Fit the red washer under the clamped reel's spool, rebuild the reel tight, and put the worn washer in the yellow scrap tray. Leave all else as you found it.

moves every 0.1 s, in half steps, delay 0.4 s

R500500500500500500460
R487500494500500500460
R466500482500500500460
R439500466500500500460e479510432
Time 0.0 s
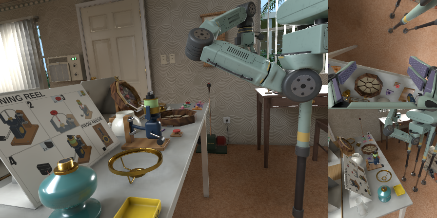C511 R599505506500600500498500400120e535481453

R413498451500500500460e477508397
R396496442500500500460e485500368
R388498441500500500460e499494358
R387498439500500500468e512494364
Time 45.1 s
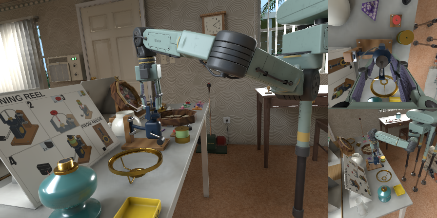C511 R487532447500600500596500473041e542494379

hold
R502488498
R502468498
R502448498
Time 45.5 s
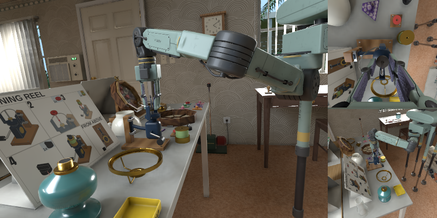C511 R486532447500600500596500474032e542494379

R502438500
R502434500
R502432498500498500500
R509446485500492500500
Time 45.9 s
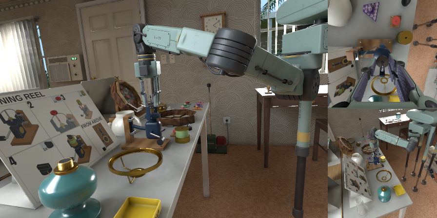C511 R486528447500600500596500474032e542493379

R520464465500486500500
R537486437500480500500
R551506415500478500500
R556534406500476498500
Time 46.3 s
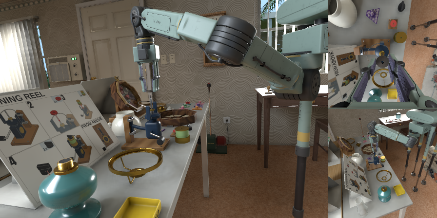C511 R487513446500600500597500475032e542486383

R553564414500474498500
R539588434498474498500
R531604450498476498500
R522614463500476498500e550522458
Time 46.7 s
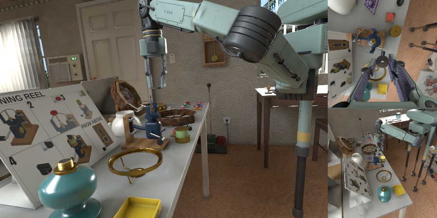C511 R496512431499600500599501490032e551485373

R514618474500476500500e542516468
R511618482500476500500e524532476
R506618491502480500500
R503602496500486500500
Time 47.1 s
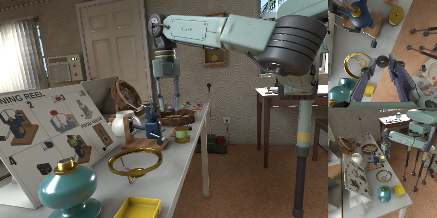C511 R504532418500600500600500508032e564494357

R502586498500492500500
R500558498
R500532498
R500516500
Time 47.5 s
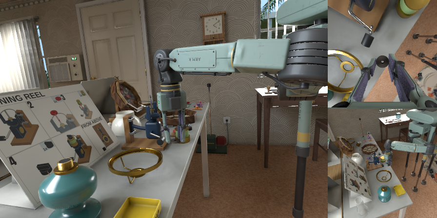C511 R506558414501600500597499525032e570500352

hold
hold
hold
R502500500500500500511
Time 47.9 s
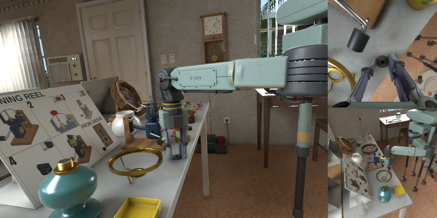C511 R506569414500600500596500527032e569507350

hold
R500500500
hold
hold
hold
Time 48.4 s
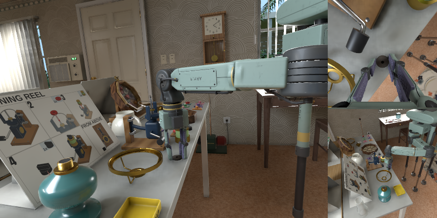C511 R506569414500600500596500527034e569507350

R500486500
R500462500
R500430502
R499398504
R500380510
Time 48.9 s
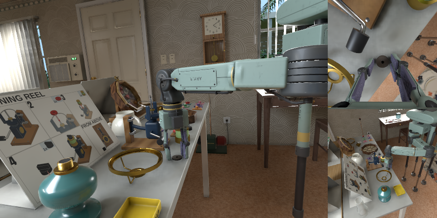C511 R506569414500600500596500527043e569507350

R501378518
R501382533
R502392549
R504416572
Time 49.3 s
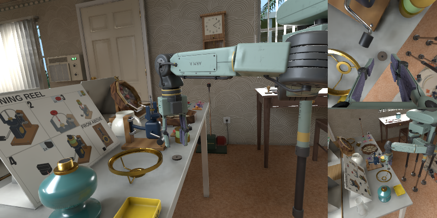C511 R506555415500600500596500527043e570500351

R505454594
R506484610
R506494623e426496565
R508502623e423508570
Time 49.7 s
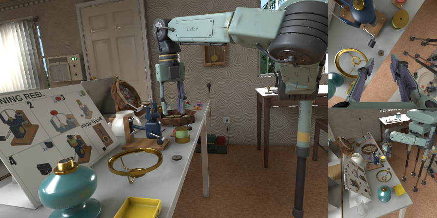C511 R506529421500600500596500527043e568487358

R507510619e435500574
R507530607e448498568
R506562588e443538551
R504594561e446564530
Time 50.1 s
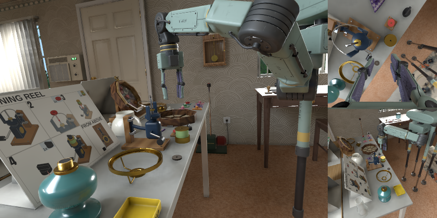C511 R508523444500600500596500527043e556481371

R500612538502498500500e461564516
R501608520
R503594509
R501570504
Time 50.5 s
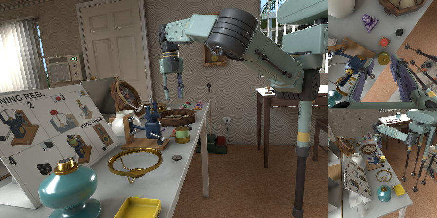C511 R509530467500600499596500527043e542484385

R500542500
R500518500
hold
R500502500
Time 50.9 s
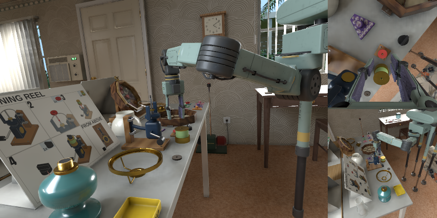C511 R509552473500600500596500528043e536496387

hold
hold
R500516500
R500532502
